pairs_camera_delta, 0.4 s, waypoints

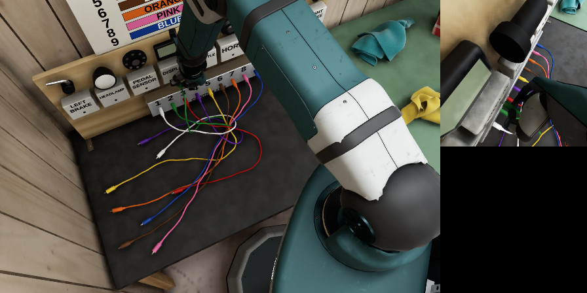R -127 -182 1010, -67 30 68, 71 -2 70, 1, tips 18 35 106, 19 56 108, 6 45 63. Base. Camera 990, -4 -44 -90

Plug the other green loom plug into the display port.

position x=-1 y=-5 z=-2 rotation rx=-1.3 ry=+0.7 rz=-1.7 grip=-1 thumb thumb_x=+2 thumb_y=+13 thumb_z=-7 index index_x=+3 index_y=-13 index_z=-8 middle middle_x=+0 middle_y=+0 middle_z=+0 | base forward=+0 left=+0 turn_left=+0.0
